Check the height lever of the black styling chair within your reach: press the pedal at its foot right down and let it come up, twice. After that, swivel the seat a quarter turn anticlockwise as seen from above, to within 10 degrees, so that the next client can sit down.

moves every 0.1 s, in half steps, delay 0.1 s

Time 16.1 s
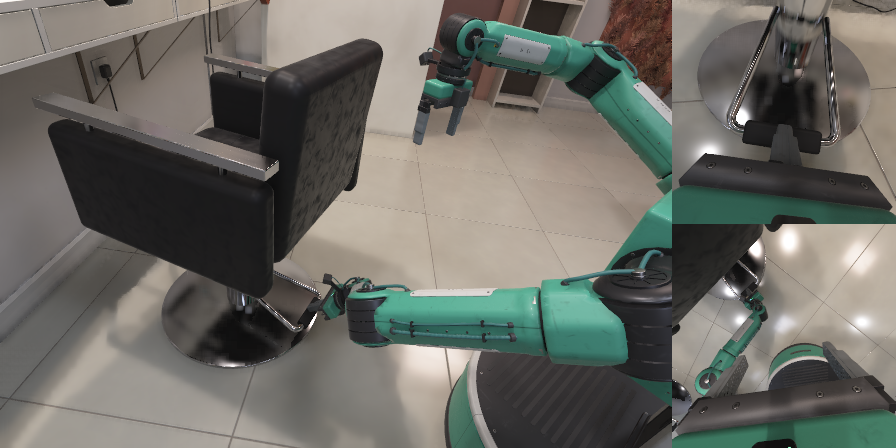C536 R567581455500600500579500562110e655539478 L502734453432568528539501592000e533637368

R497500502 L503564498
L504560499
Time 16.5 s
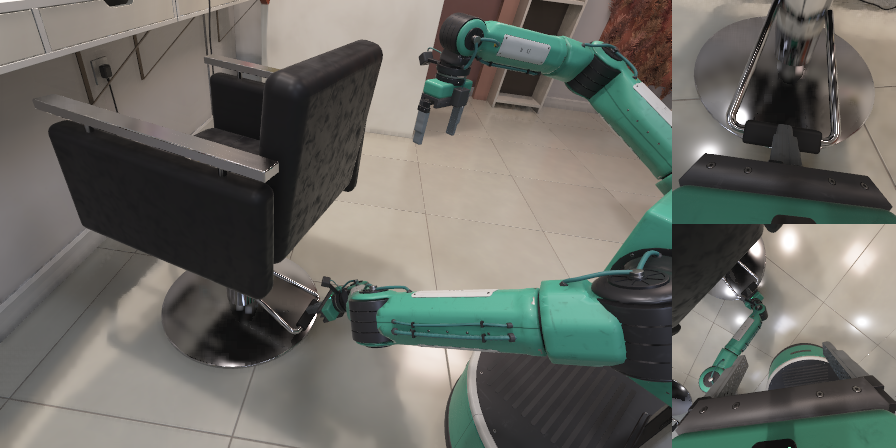C536 R567581455500600500579500562110e655539478 L502735453432568528539501592000e535638369

L513520494
L514496493
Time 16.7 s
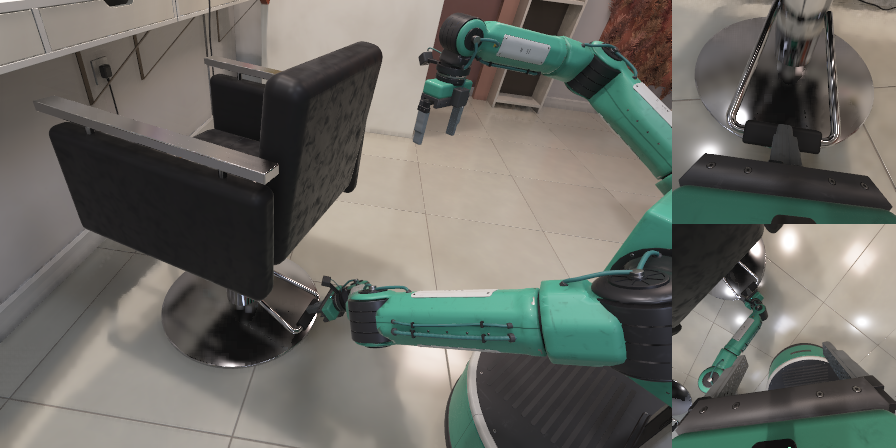C536 R567581455500600500579500562110e655539478 L503731453432568528539501592000e533637367

L513474494e476474485
L509454496e469462485
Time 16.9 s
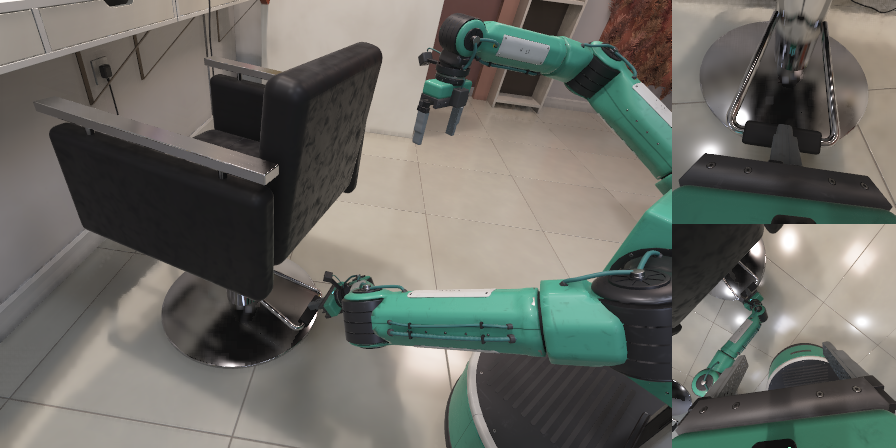C536 R567581455500600500579500562110e655539478 L504724453433569528539501592000e529633365

L504438499e467458483
L500434500e471458481
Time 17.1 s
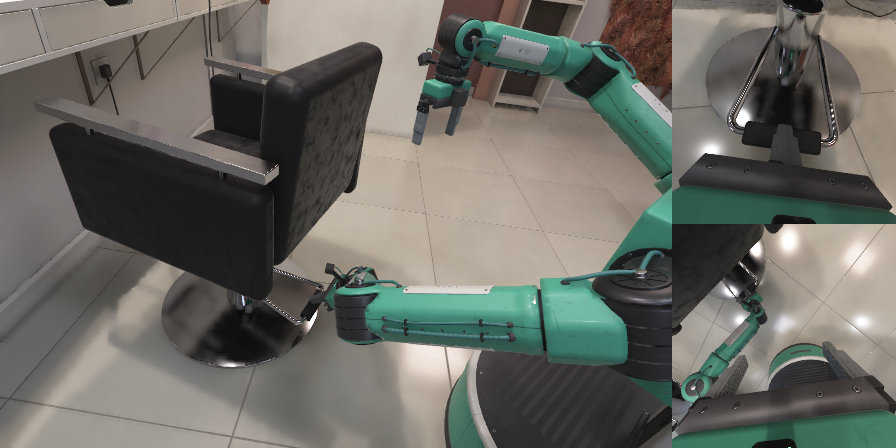C536 R566581455500600500579500562110e655539478 L504715453434570528539501592000e524627362

L497436502e477462486
L506442494499500496500e479466483
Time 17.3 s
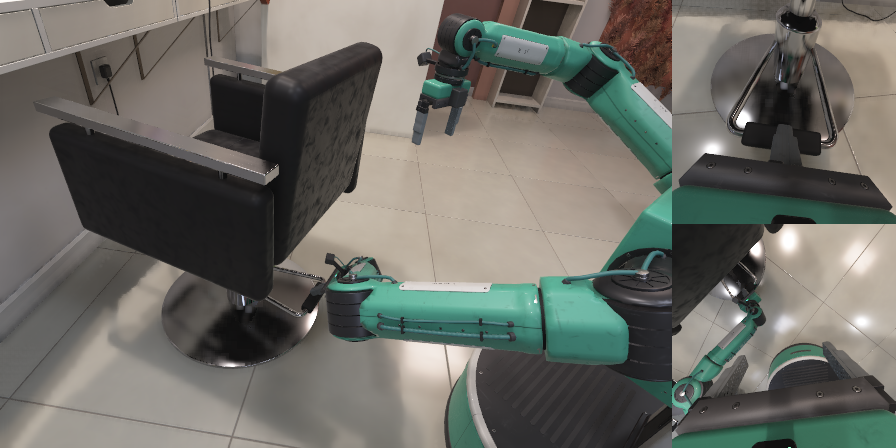C536 R566581455500600500579500562110e655538478 L503709453435570528539501592000e521622361

L524444477497500492500e478468474
L536438460498498489500e475466461
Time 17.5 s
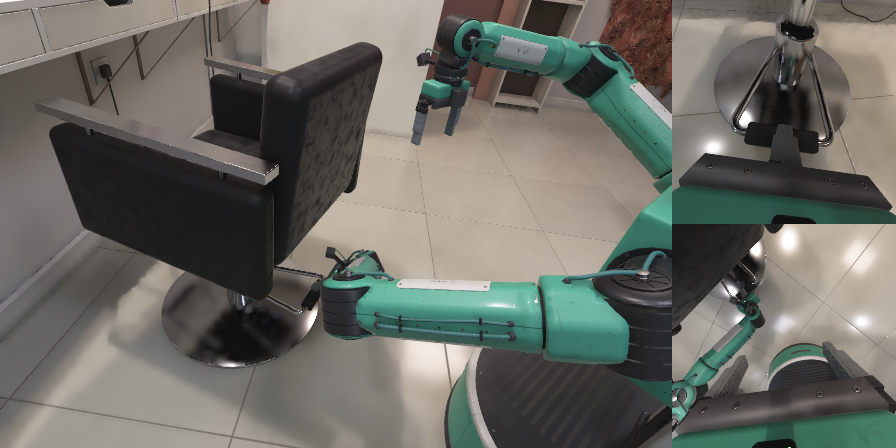C536 R566581455501600500579500562110e655538478 L506704450437572527539500592000e519619358

L543438445497498488500e474466457
L543438438494498487500e474464450
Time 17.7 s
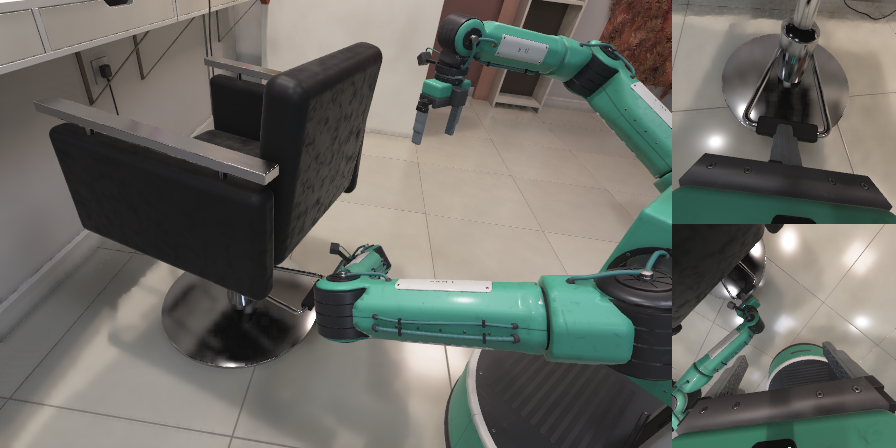C536 R566581455500600500579500562110e655538478 L511697444440576526539499592000e516615352

R503500501 L538436434494498487500e477466446
L533434433494498487500e478464440
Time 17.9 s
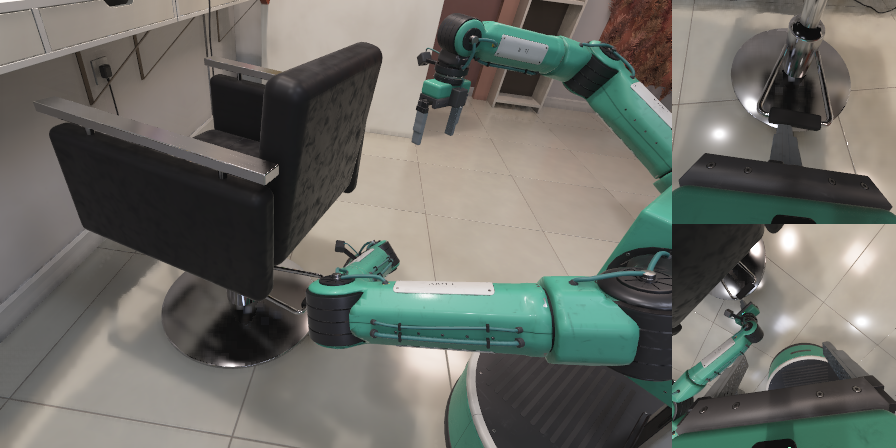C536 R566581455500600500579500562110e656538478 L516688435444580523538499593000e513610346

L527434432494496487500e481462441
L523432433494496487540e484460443
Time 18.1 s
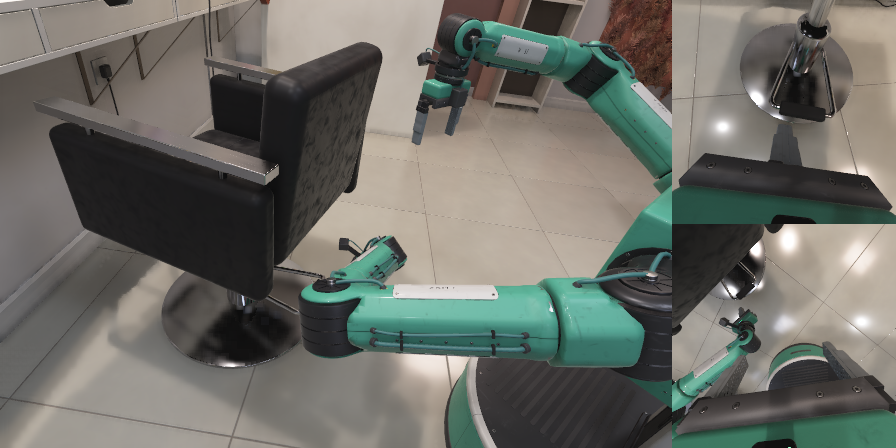C536 R566581455500600500579500562110e656538478 L519681428448583521537499593000e511606339

L518430433494498487540
L514426434494498487540
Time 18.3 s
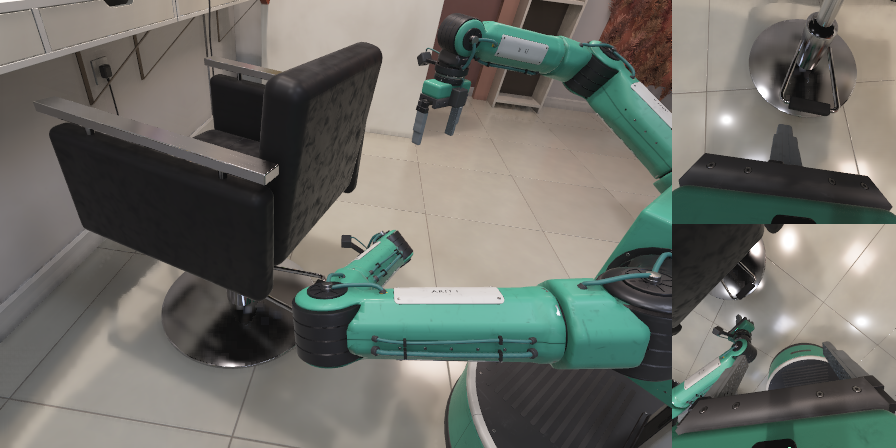C536 R566581455500600500579500562110e656538478 L521673421452586519536499593030e509602332

L510426434494496487540
L506422436494496487540
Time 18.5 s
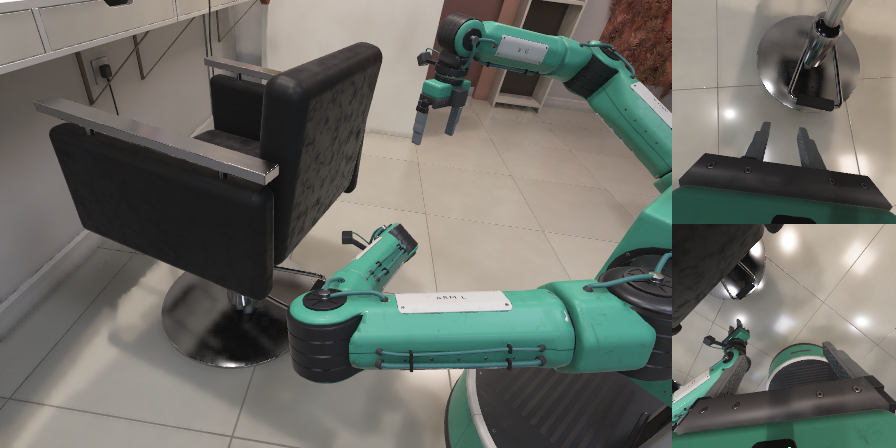C536 R566581455500600500579500562110e656538478 L522665414456588517535499594069e508598324

L502420437494498487540e500458431
L497422440494498487531e503456431
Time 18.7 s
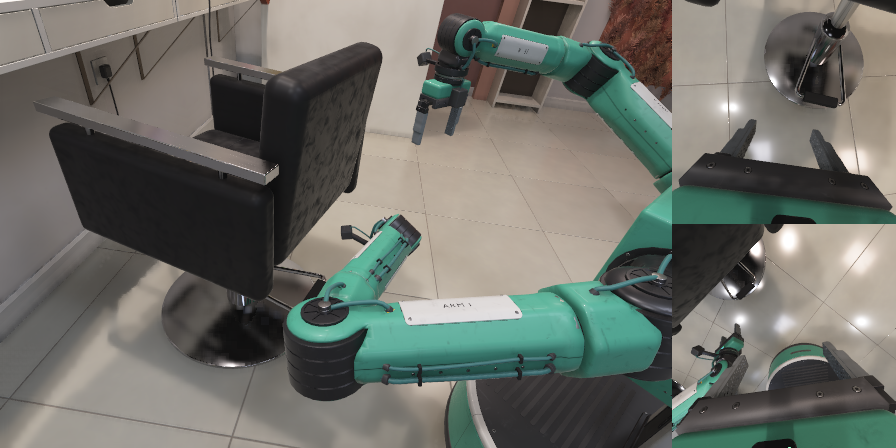C536 R566581455500600500579500562110e656538478 L522659409460590516535499594099e508593316

L494420439494498487500
L492420441494498487500
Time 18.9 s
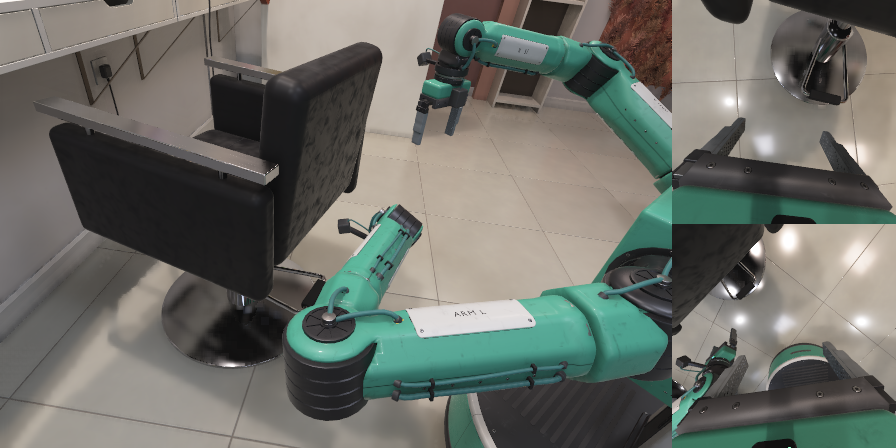C536 R566581455500600500579500562110e656538478 L521650402464592514534499594110e509589308

L489418443494496487500
L487422447494496487500
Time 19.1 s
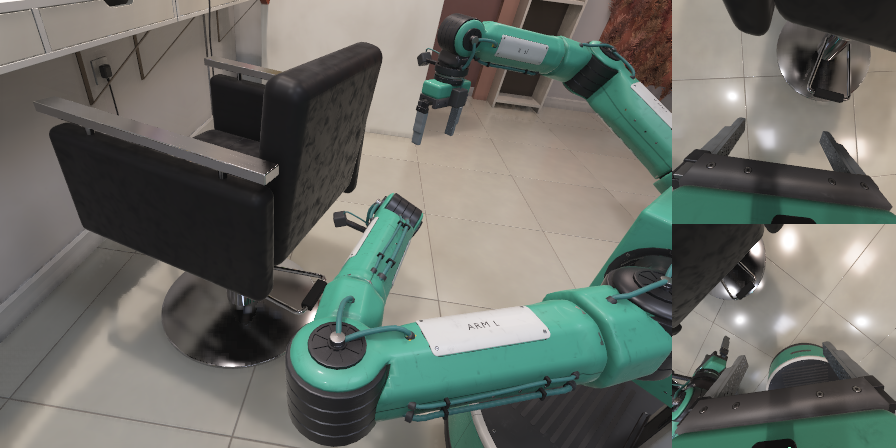C536 R566581455500600500579500562110e656538478 L520641396469594512533499595110e511586301

L487430454495498489500
L489442464496498493500
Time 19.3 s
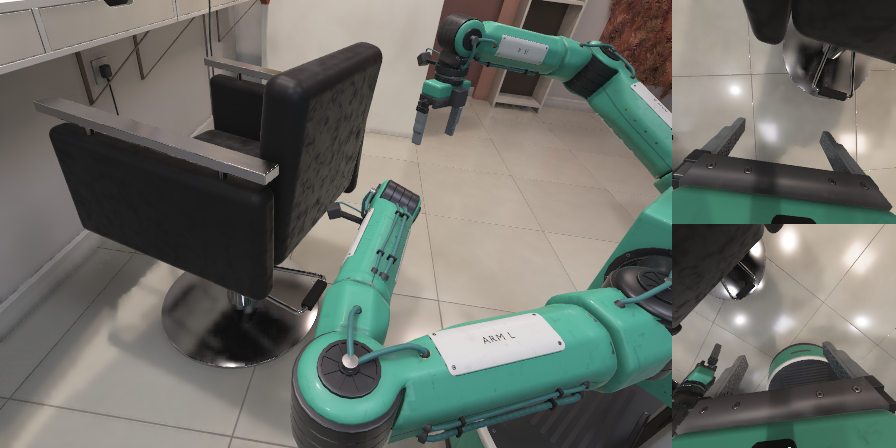C536 R566581455500600500579500562110e656538478 L518632389473596510532499595110e513583295

L492458474497498495500
L495476484498500497500
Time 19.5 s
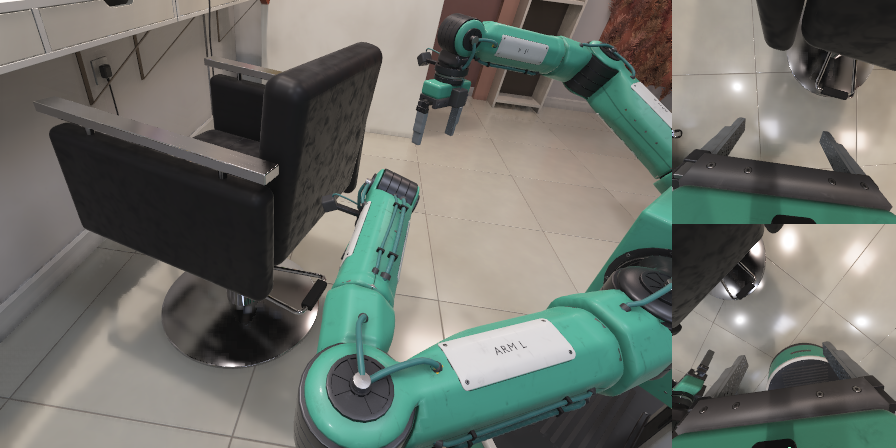C536 R566581455500600500579500562110e656538478 L517629388475596509531500595110e514582292

L498488494499500498500
hold
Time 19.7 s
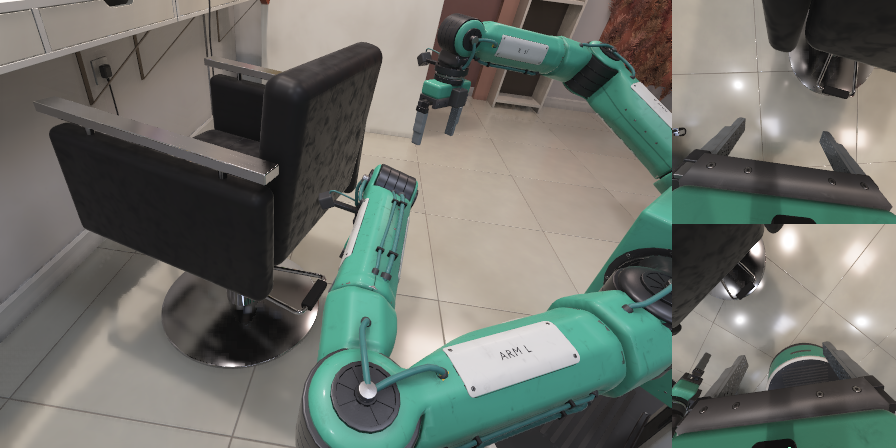C536 R566581455500600500579500562110e656538478 L517628387476597509532500595110e514582291

hold
hold
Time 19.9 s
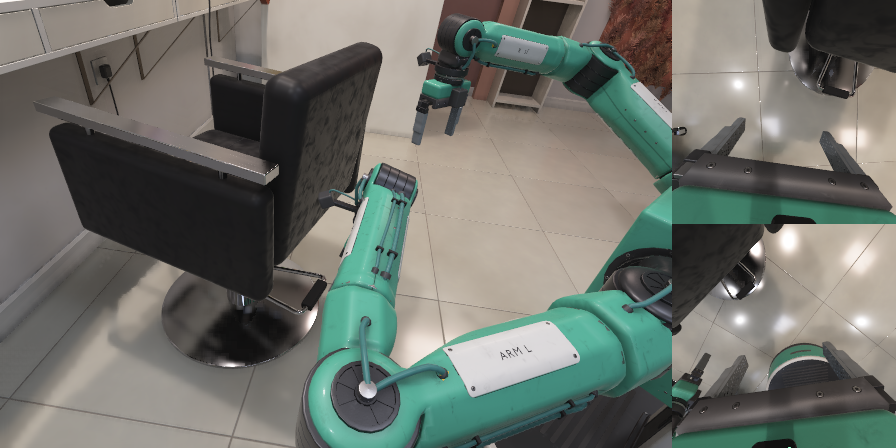C536 R566581455500600500579499562110e656538478 L517628387476597508531500595110e514582292

R502496499 L502496499
R502490499e497492499 L502490499e500486500
R503482501e498482501 L502482499e498476501
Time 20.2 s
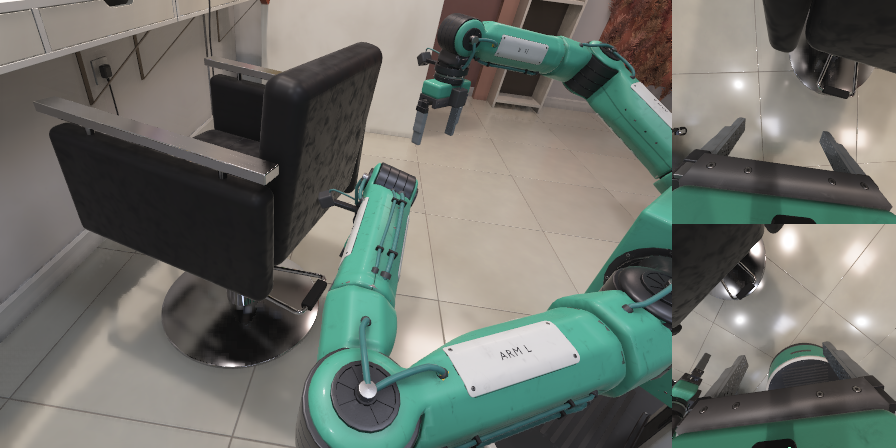C536 R566580455501600500579499562110e656537478 L517627387476597508531500595110e514581291

R503472501e498476501 L502472499e499472503
R503466501e497470499 L500464500e499466503
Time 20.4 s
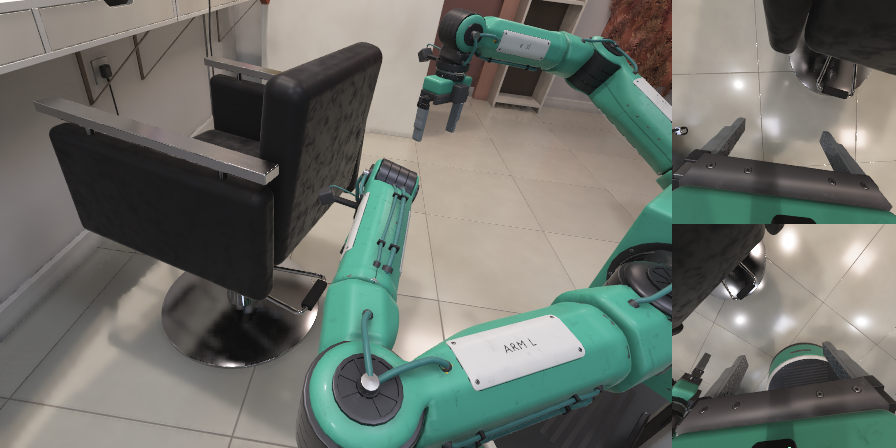C536 R566576455500600500579500562110e656534478 L517623387475597508531500595110e514578291

R502456499e496462498 L500456500e499460503
R502448499e496458498 L503448501e499458503
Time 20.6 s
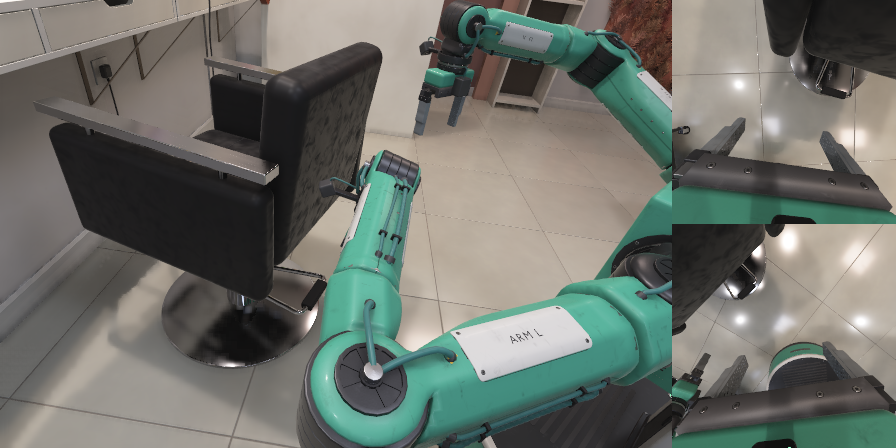C536 R566573455500600500579499562110e656530478 L517619387475597508531500595110e514573291

R502448499e496458498 L503448501e499458503
R503452501e499458498 L502452499e499458503
